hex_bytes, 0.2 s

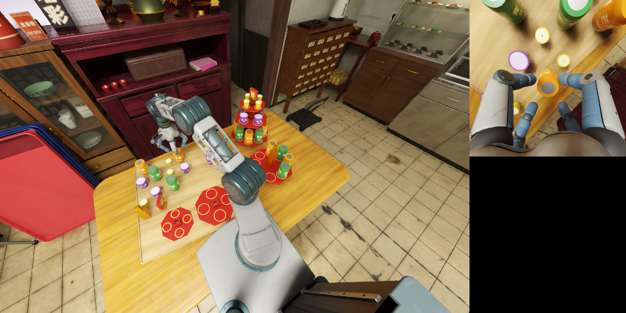R -335 666 606, 0 100 0, -38 0 93, 66, tips 0 -42 157, 43 0 158, 0 43 158, -42 0 158. Base. Camera 1545, 0 78 63, 100 0 0

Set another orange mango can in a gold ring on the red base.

80F80482C80080080097D800800800800800800800800800800800800800800800
